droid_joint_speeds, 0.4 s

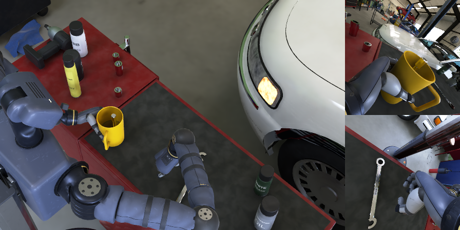R joints 81 60 -93 117 -82 77 63, 423 -218 111, 44 12 -89, -88 24 -40, 19, tips 16 23 106, 17 71 108, 6 44 74, -10 40 66, -21 39 60. L joints 50 62 -111 122 111 40 21, 397 90 70, 18 -93 -30, -98 -19 -1, 94, tips 15 10 124, 20 -102 125, 4 -96 126, -13 -96 123, -27 -93 108. Torso joints 892. Camera -244 -847 1791, 41 39 -83, 70 -71 1

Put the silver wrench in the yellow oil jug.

[-0.10, 0.18, 0.08, -0.15, 0.34, -0.16, 0.54, 0.80, 0.000, 0.000, 0.000, 0.000, 0.000, 0.000, 0.000, 0.000, 0.000, 0.000, 0.000, 0.000, 0.000, 0.000, 0.000, 0.00, 0.00, 0.00, 0.00, 0.00, 0.00, 0.00, 0.17, 0.000, 0.000, 0.000, 0.000, 0.000, 0.000, 0.000, 0.000, 0.000, 0.000, 0.000, 0.000, 0.000, 0.000, 0.000, 0.000]
